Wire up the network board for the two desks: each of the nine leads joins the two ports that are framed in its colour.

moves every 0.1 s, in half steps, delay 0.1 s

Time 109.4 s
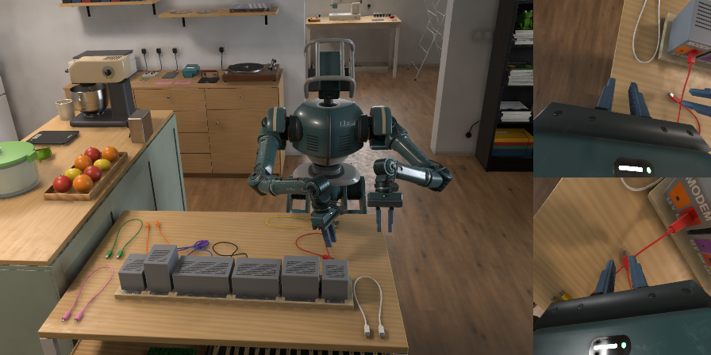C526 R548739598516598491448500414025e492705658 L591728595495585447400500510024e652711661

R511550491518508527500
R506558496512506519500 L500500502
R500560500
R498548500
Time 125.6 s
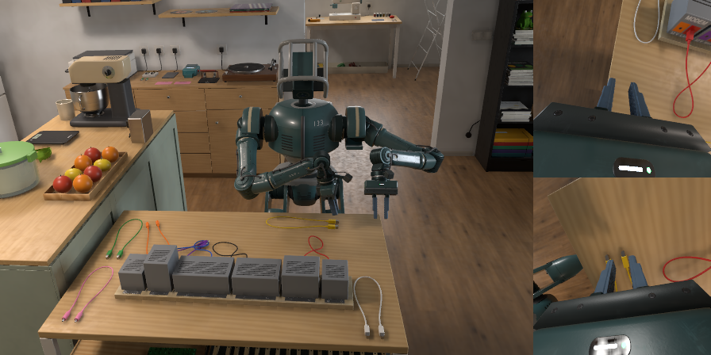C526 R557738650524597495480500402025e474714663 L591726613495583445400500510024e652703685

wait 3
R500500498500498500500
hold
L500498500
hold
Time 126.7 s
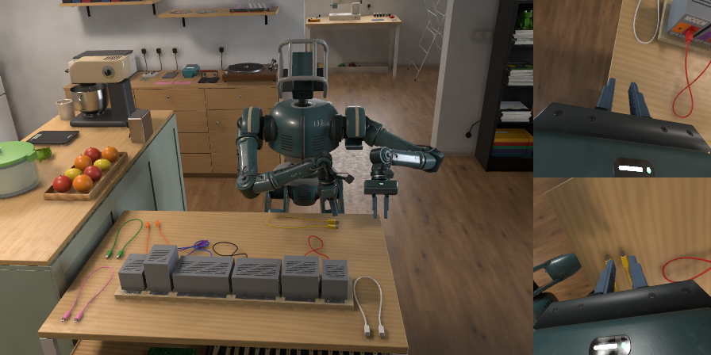C526 R558740650516599497482500402025e478711662 L591725613495583445400500510024e652703685

R514552499507494532500e551452488
R508560499504496522500e534484499
R502560500e510510505
R500546502
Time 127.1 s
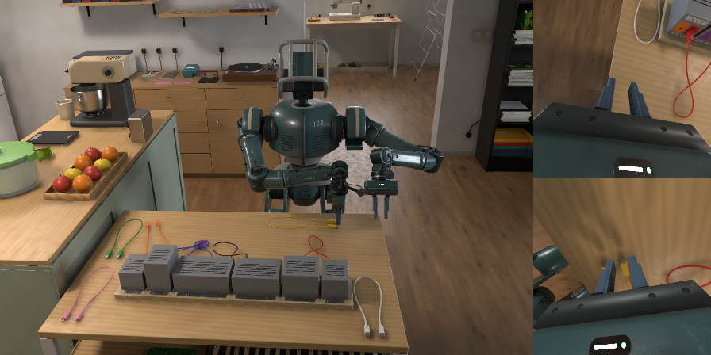C526 R560752650500600500485500401025e485706661 L592725613495583445400500510024e652703685

R500530500
hold
R500504500
hold
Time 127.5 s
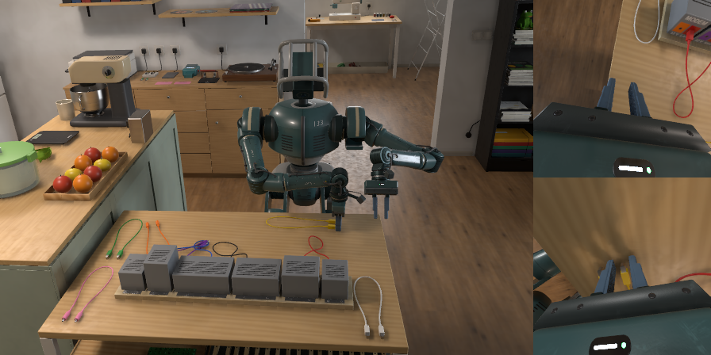C526 R560756650500600500485500401025e485708662 L592726613495583445400500510024e652703686

R500500500500500500475
hold
hold
hold
hold
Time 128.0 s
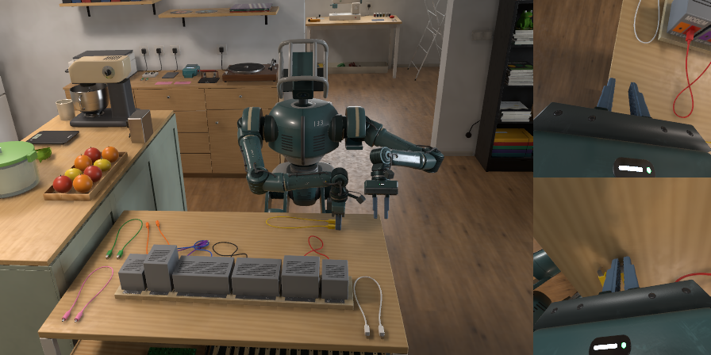C526 R560756650500600500485500401007e485708662 L592726613495583445400500510024e652703686

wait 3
R500492500 L494498500502502502500
R500480500 L484498499502504506503
R500464500500502500500 L470496497505508510500
R498450496500504498500 L456496498505510516500
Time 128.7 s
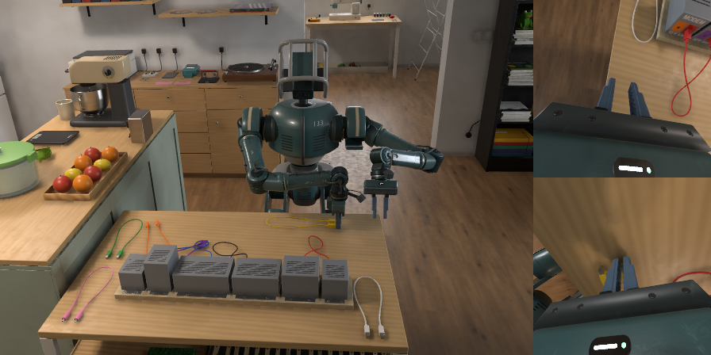C526 R560753650500600500485500401007e485706661 L589725613491584446401497512027e651704684

R489444485498516494500 L444494497508514521500
R476448474495532488500 L435494495508516523500
R462460457495552482500 L431492494508516523500
R451468442494568476500 L429490494510516525500
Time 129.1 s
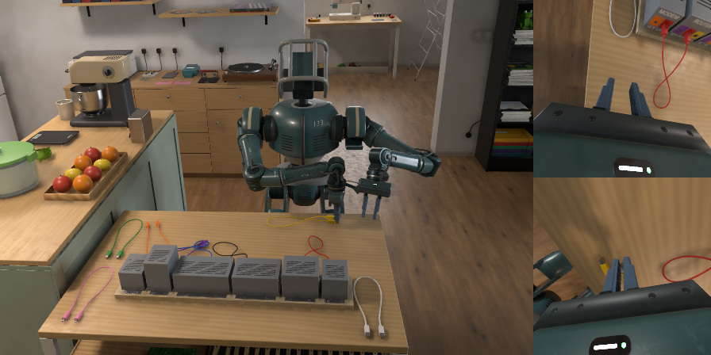C526 R556742646506600497468499405007e478704660 L577724612473584453404481521027e646707679

R442476433496578470500 L431490494510516525500
R438478429497584466500 L431490496508516525500
R438478427501584462500 L431490496508516525500
R438478429505582459500 L431490496510516525500
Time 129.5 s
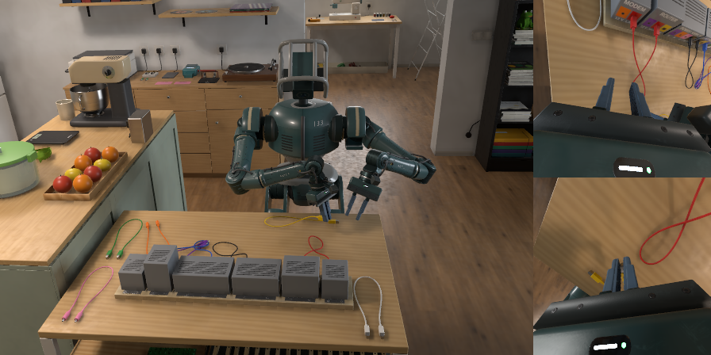C526 R544736632525596485422510438007e460709663 L562722611453580463412462530027e639711674

R438478429510580457500e432528530 L433490496510516525500
R438476429514578455500 L433490496508518525500
R438476429518574450500 L434490497508518525500
R438476429520572450500 L434490498510516523500
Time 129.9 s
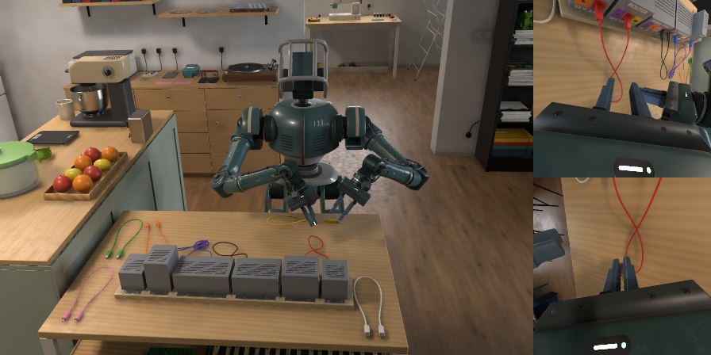C526 R531731617543586472410543491007e447716670 L547720610435572476425445537027e631715669

R442478435520564452500 L435492495510514521500
R451480444518554456500 L437496495508512519500
R465486461513538469500 L445504495505510516500
R478492476508524481500 L455510496503506510500
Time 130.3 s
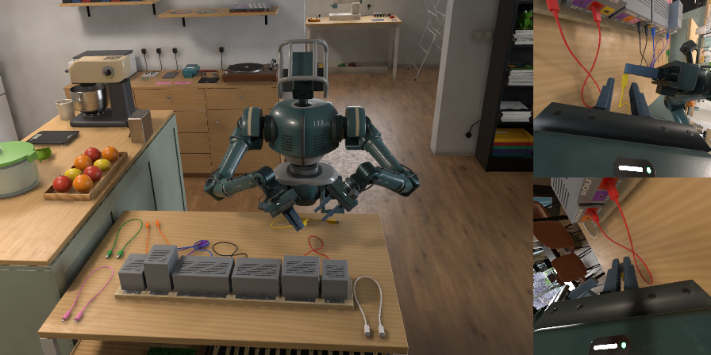C526 R520726604557573462435568534007e443721675 L534719609423562487439432540027e621719665

R491496489503512492500 L470512497
L484510499500500502500
L494506500
L498502500
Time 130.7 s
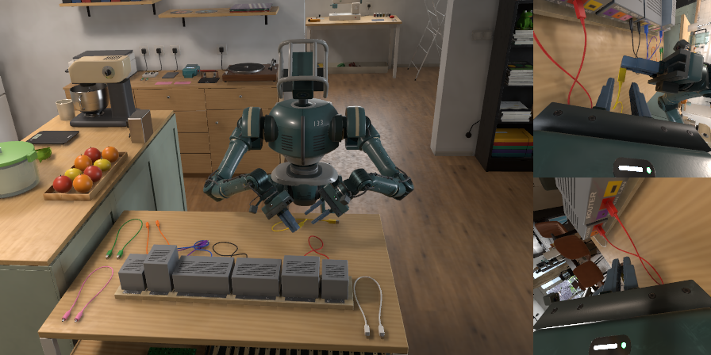C526 R518725601558571459442571541007e442722675 L528721609420559489442429540027e618720664

hold
R500500500
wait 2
L490506497502500500500
L480516496504500498500
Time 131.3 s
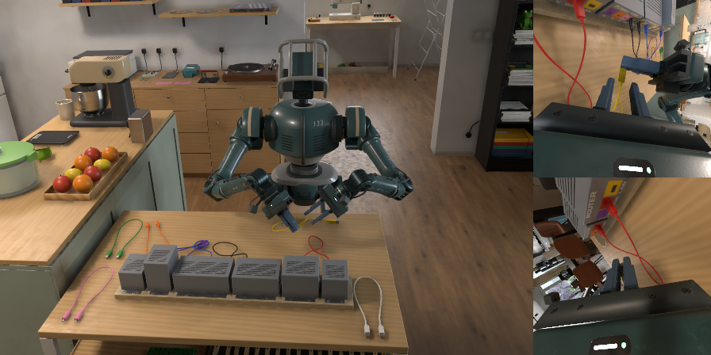C526 R518725601558571459442571541007e442722675 L527722608420559490442429540027e618720664

L469524495504502498500
L465528495504500498500
L468524497
L480516498
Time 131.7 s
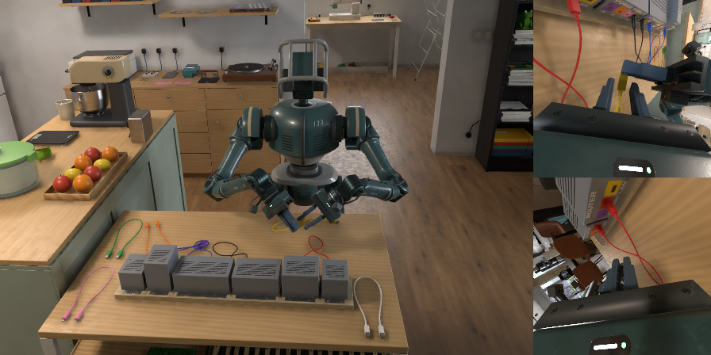C526 R518726601558571459442571541007e442722675 L520727607421561491441429538027e612722662

L492508499
hold
hold
L500500500500500500472
hold
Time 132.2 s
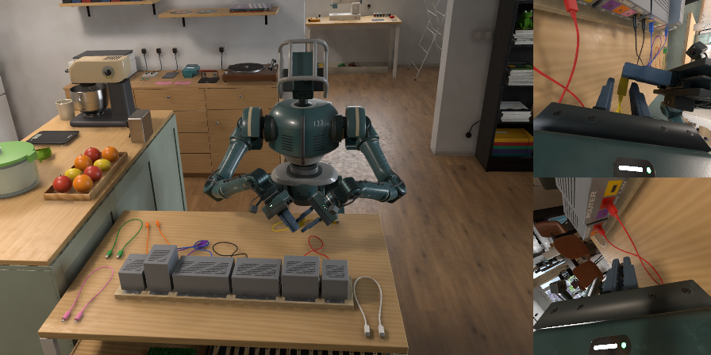C526 R518725601558571459442571541007e442722675 L519728607421561491441429538027e611722662

hold
hold
hold
hold
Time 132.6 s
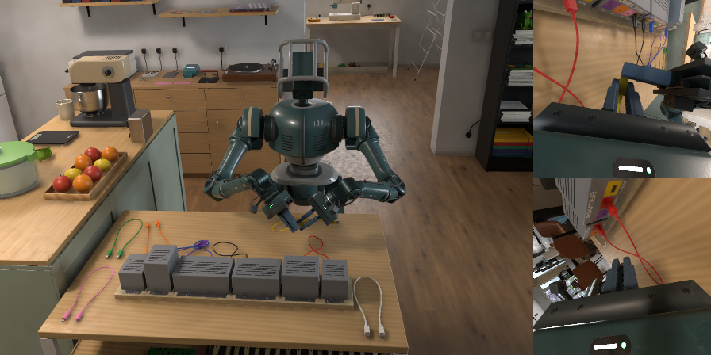C526 R518726601558571459442571541007e442722675 L519728607421561491441429538012e611722662

R500500500500500500518
hold
hold
hold
hold
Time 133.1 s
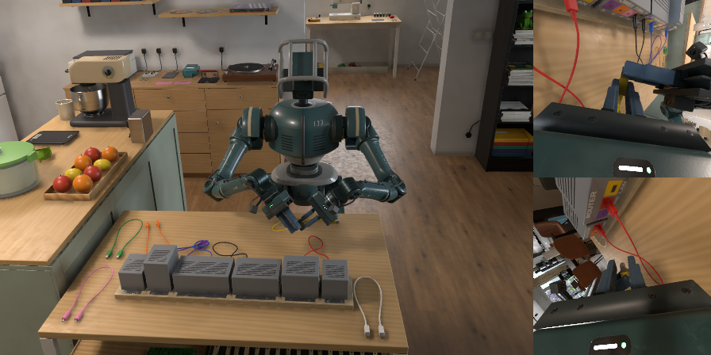C526 R518726601558571459442571541025e442722675 L519728607421561491441429538012e611722662

hold
R496498500
R494496500
R488490499 L498502496498500498500
R480484500 L497504492497496492500
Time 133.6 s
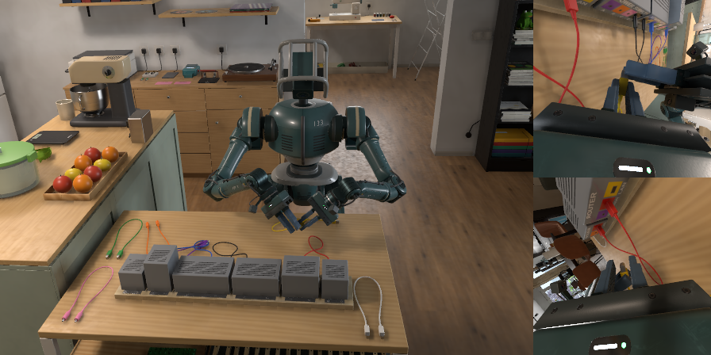C526 R517725601558571459442571541025e442721676 L519728607421561491441429538012e611722662

R468478497 L495510484493488483500
R457476492498500504500 L490518473488482471500
R442482477493500517500 L487526461483476461500
R425492462489500531500 L486530453480470451500
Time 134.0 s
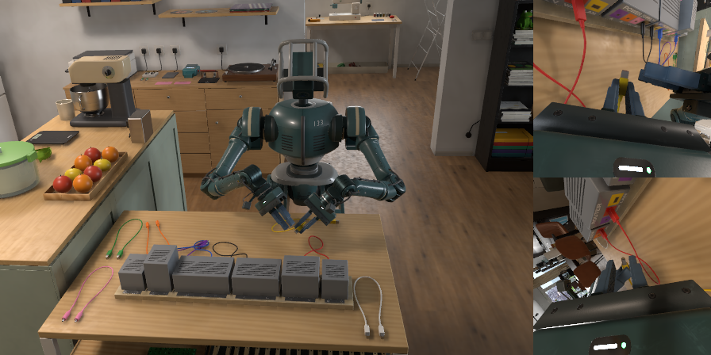C526 R510720600556572458440569540025e438717675 L518731603434572480427442536012e607717658

R405502448486500543500 L486530449478466448500
R388510433483500556500 L488528447478464448500
R379514426483500564500 L490530449480468452500
R377514422483502566500e495448482 L492534452483474459500
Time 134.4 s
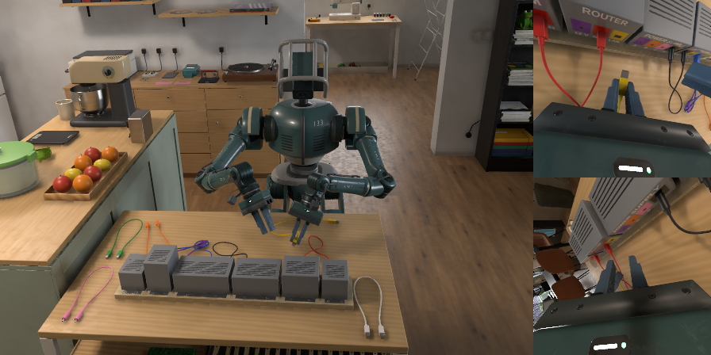C526 R488721588529582450419549533025e435708672 L515738592472585456405479522012e591709652

R382514428487502563500 L492534456488482471500
R390516433491500559500 L495536464493490483500
R415522447494500549500 L496530472495494492500
R443530463495500535500 L499522484498498498500
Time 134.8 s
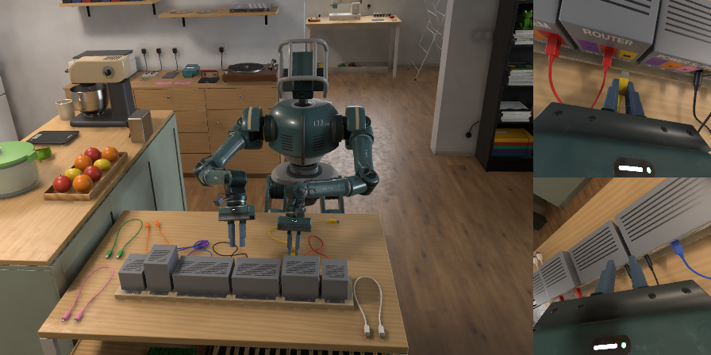C526 R464724573492582443406512531025e436700669 L514745584494585447401500511012e580707651

R466536479498500520500 L499512492
R487538491499500510500
R498532498
R502522500 L498500500
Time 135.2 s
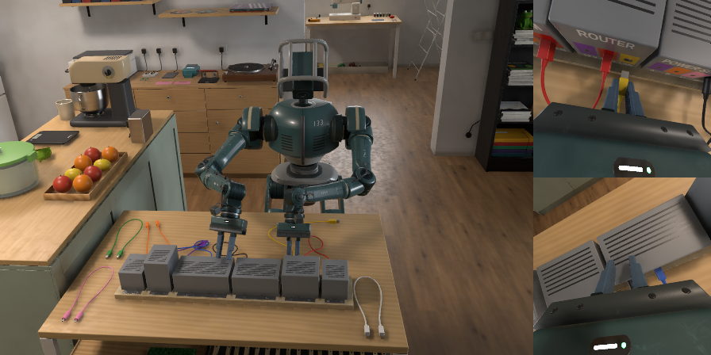C526 R458731569481579442405500531025e437702669 L514747582494584446401500511012e580707652

R500518500
hold
hold
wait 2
L500502496
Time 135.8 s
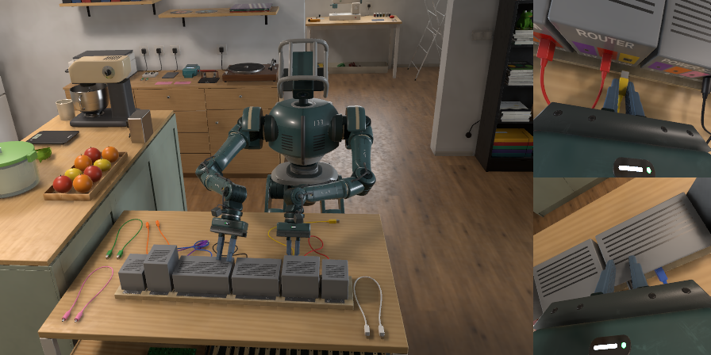C526 R458731569480578441405499531025e437703669 L513747582494584446401500511012e579707652

hold
hold
hold
R500528500 L497502488
R500538502 L496504480500498500500
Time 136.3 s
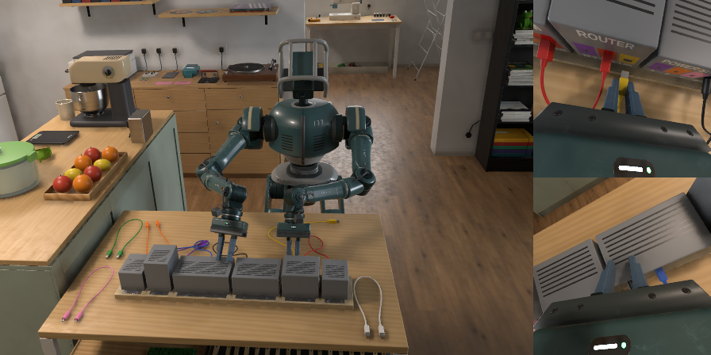C526 R458731569480578441405499531025e437703669 L513747582494584446401500511012e579707652

R500548502 L496504478
R500558502 L496504478
L496504478
R500560502 L496506478
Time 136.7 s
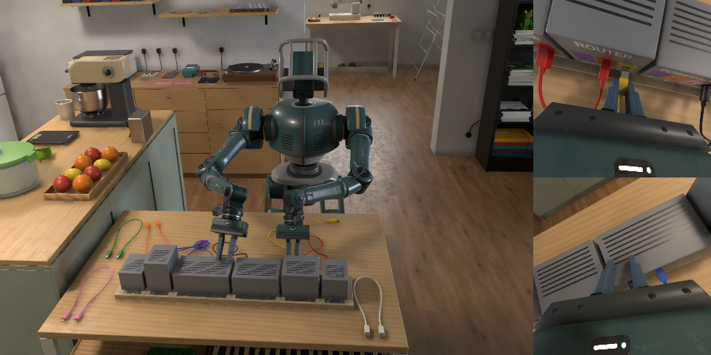C526 R458731569479576438405499531025e437704670 L513747578495584446400500510012e575705652

L496506480
L498504478
L498502474
L500502474
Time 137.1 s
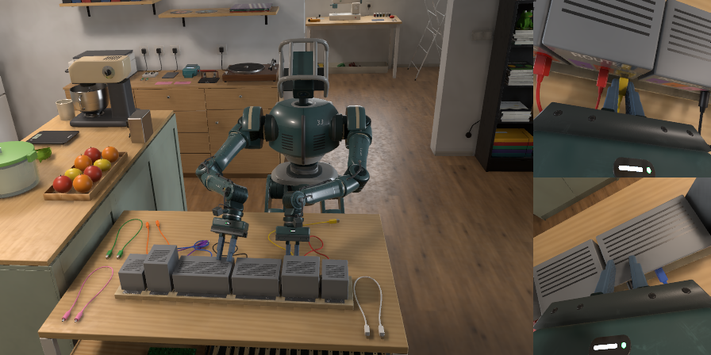C526 R458731569479576438405499531025e437704670 L513747576495585447400500510012e573704652

L500502474
hold
hold
hold
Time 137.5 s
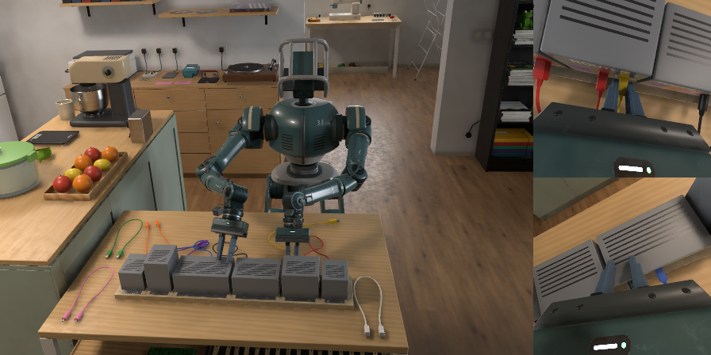C526 R458731569479575438405499531025e437704670 L513747574495585448401500510012e571703652

L499502490
L500502498496500500510e516500495
L500502500496500500509
hold
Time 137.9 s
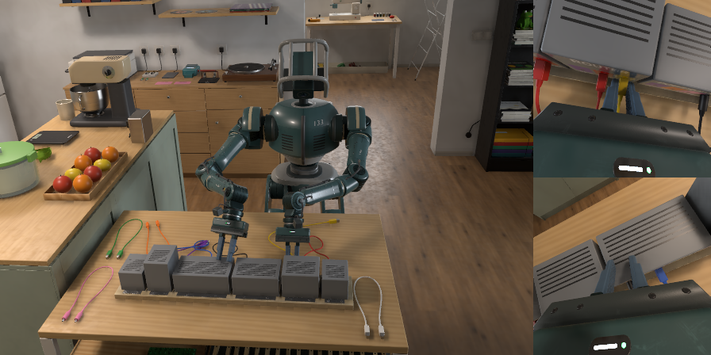C526 R458731569479576438405499531025e437704669 L513746575494584446401500510022e574703651

L498508496
R500558500 L498508496
R500552502 L498502498
R500540502 L500494504
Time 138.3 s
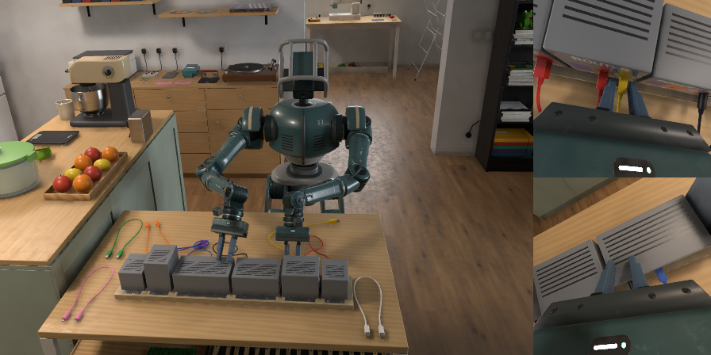C526 R458731569479576438405499531025e437704669 L513746575494584446401500510021e574704651

R502516504e498494500 L503480514502500498500
R502490506e496484498 L506470528504504498503
R505454510e494472497 L518468551505512494500
R505420510 L534470571509522487500
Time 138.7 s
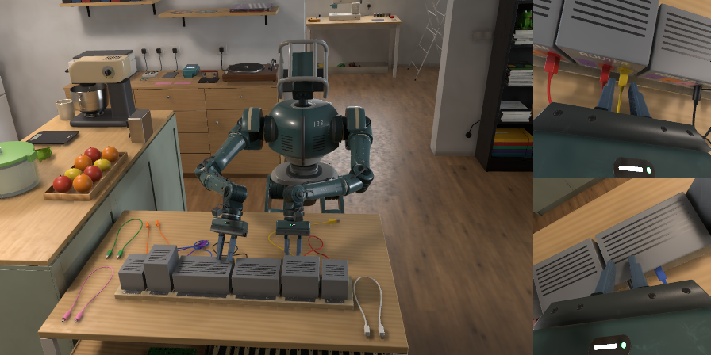C526 R458727570480579441405499531025e436700669 L514741581494585448401502514024e581703650

R505420508 L550484592514532481500
R502436506 L561498605518540476500
R502456504 L570506615520548474500e589504509
R502472502 L574506620522550474500e587500513
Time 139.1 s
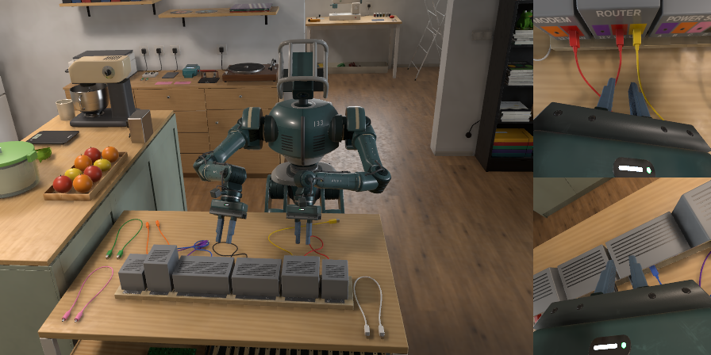C526 R459713571481579442405500531025e436694667 L526738602494591459410513542024e598705651

L576508622524552476500e584498517
R500498500 L574508622524554478500
L574508620524554480500
L574506620525554484500e578478526
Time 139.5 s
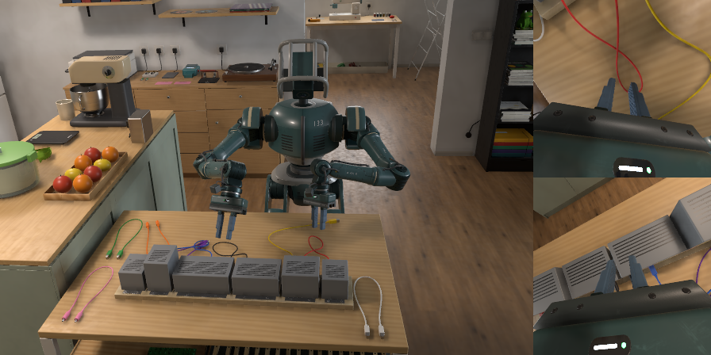C526 R459712571481579442405500531025e436693667 L542739628496597476435516574024e615704655

L574506620525556486500e581472529
L574504620525554488500e575484536
L565504609523550490500e559494535
L554504590519542492500
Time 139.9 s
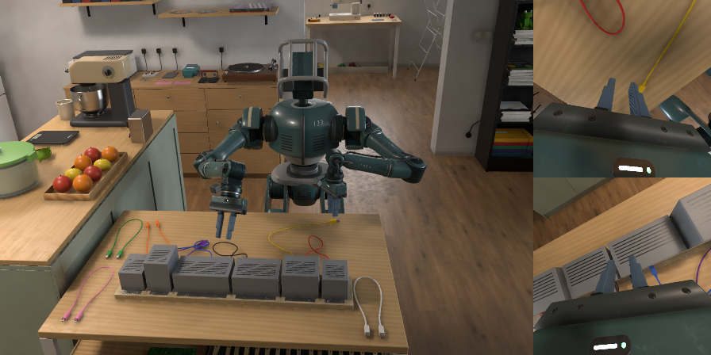C526 R459712571481579442405500531025e436693667 L557739652498600493469506595024e631701662

L537504563514530495500
L523502538510518497500
L512502519
L502502506502502500500
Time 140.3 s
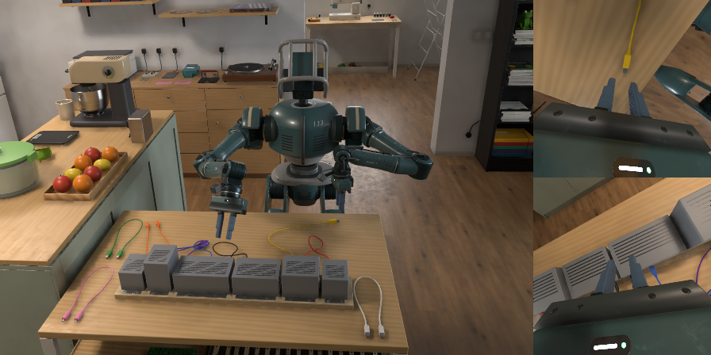C526 R459712571481579442405500531025e436693667 L563740662500600500484500599024e636700666

L500500502
L500500500
hold
hold
L498512500500496500500
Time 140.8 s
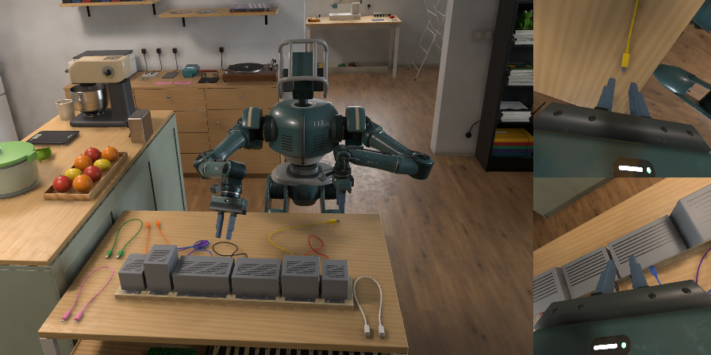C526 R459712571481579442405500531025e436693667 L563740662500600500484500599024e636700666

L496524500500494500500
L496544500500494500500
L496558502500494500500
L498560502
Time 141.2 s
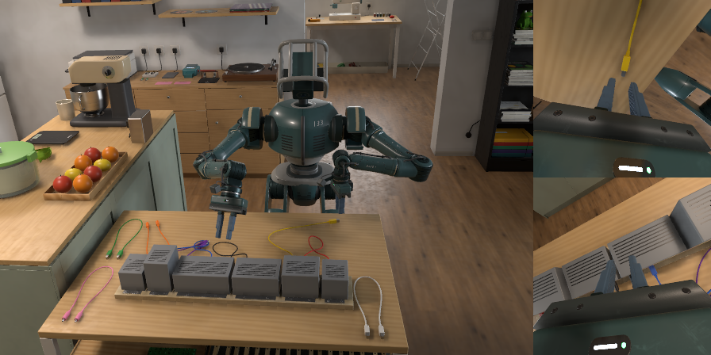C526 R459712571481579442405500531025e436693667 L562748662500600500480500598024e636705668

L498550500500498500500
L500536500
L500522500
hold
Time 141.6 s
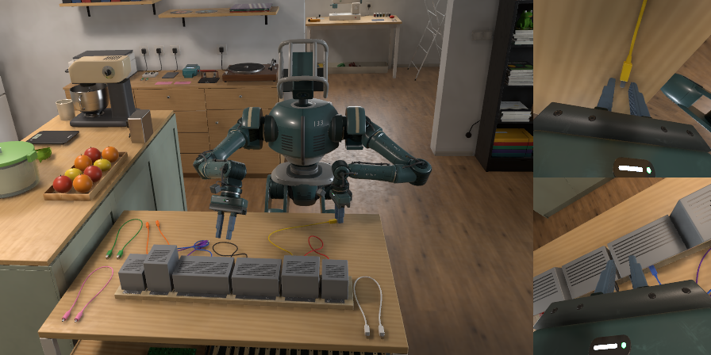C526 R459712571481579442405500531025e436693667 L562756662500600500479500598024e636708669

L500502500
L500500500500500500475
hold
hold
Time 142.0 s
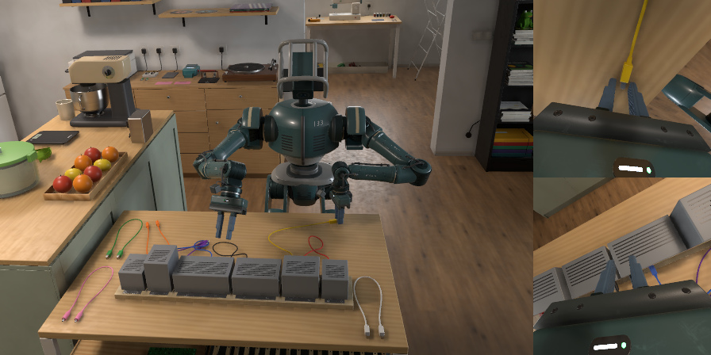C526 R459712571481579442405500531025e436693667 L562757662500600500479500598013e636708669

hold
hold
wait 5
L500500502
hold
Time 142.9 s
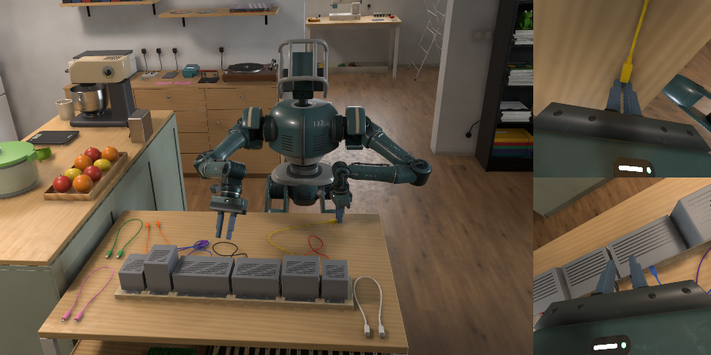C526 R459712571481579442405500531025e436693667 L562757662500600500479500598006e636708669

hold
hold
R504500506500496496500 L500492500
R509502513501494492503 L500482500
R516504525503488488500 L500466500
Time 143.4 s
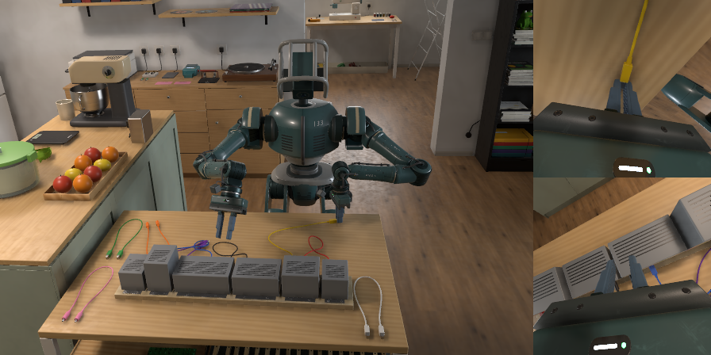C526 R460712572483579441404502529025e435694668 L562756662500600500479500598006e636708669

R525506534504482482500 L496452494498504502500
R534506545506476475500 L482444481497512506500
R539506553506474471500 L463446463493524511500
R541506557505472469500 L439456439485540517500
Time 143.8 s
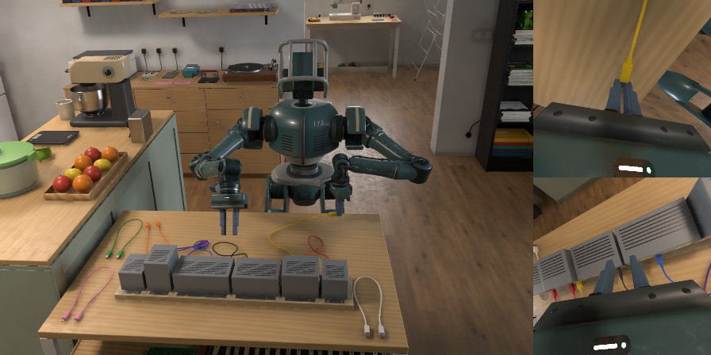C526 R465713580503582443402515516028e429699673 L559745660497600498485501599006e634703666

R543506557507472469500 L417466417480552524500
R543504557505472469500 L404470404474560528500e459492471
R541504559505470469500 L397472396468564529500e460496473
R539504559505470467500 L393472395462566527500e454500474
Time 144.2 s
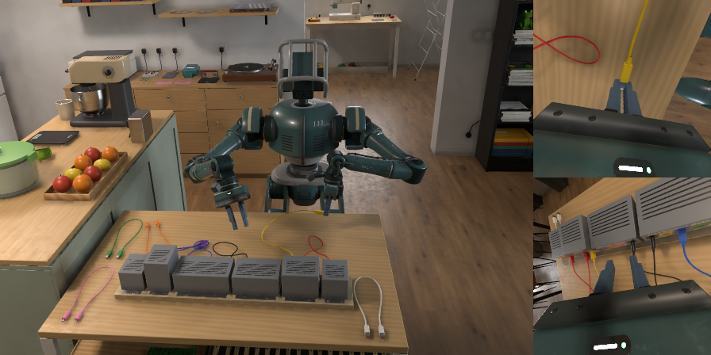C526 R474714593533581451407536497028e423705680 L542738642477597488523517596006e625702659

R541502559505472467500 L393472393456564526500e452502476
R541504559503472468500 L395472392452560524500
R541502559503472470500 L397472396452558522500
R541506553504474472500 L406474405453552520500
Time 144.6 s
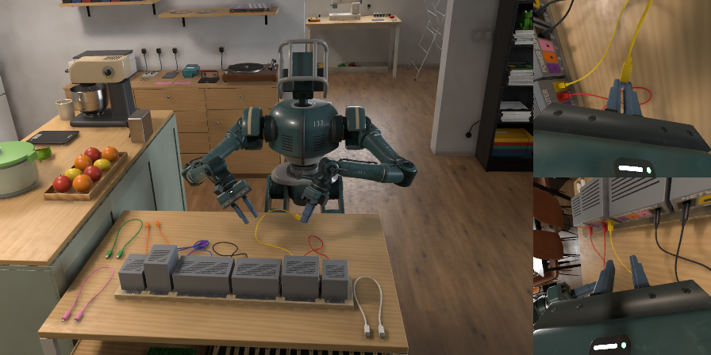C526 R483715605560571463420557480028e420712687 L519732619453585476556550567006e614702654

R540508545502478474500e498526520 L419476416455542516500
R537514529502484480500 L443484441467530513500
R534516517503490488500 L465490465479518508500
R527514506501494494500 L485496483490508503500
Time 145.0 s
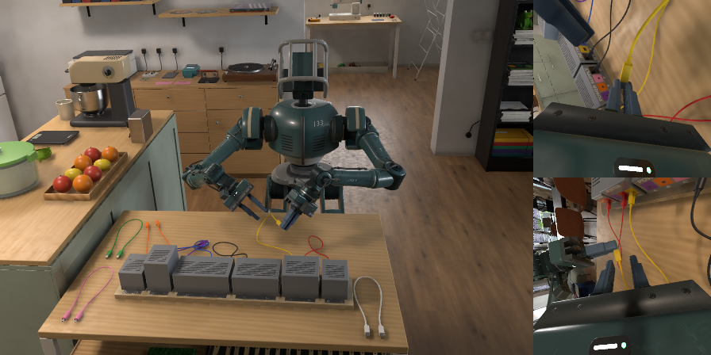C526 R491718614576560474435570471028e421717690 L504728604437572471564569533006e605703652

R516510501
hold
R502502498
hold
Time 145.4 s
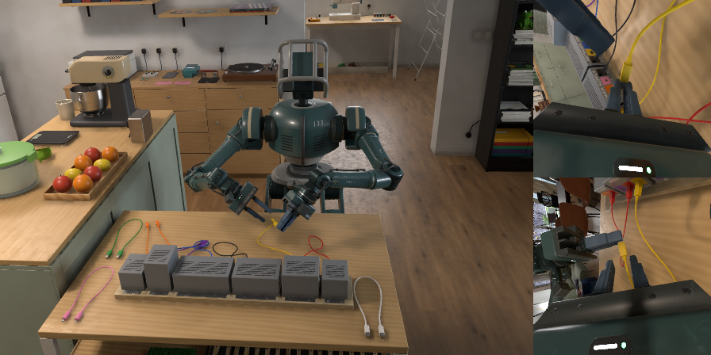C526 R494719614577559476436571470028e422718690 L503728603436571470564570530006e605703651

hold
hold
R510508495
R519516488498500500500
R531524483
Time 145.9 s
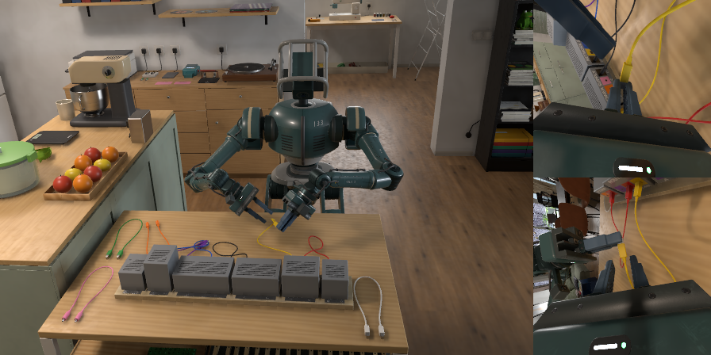C526 R496721613577559476436571470028e423719689 L503728603436571470564570530006e605703652

R535528481498500498500
R529526486
R521516492
R510508497
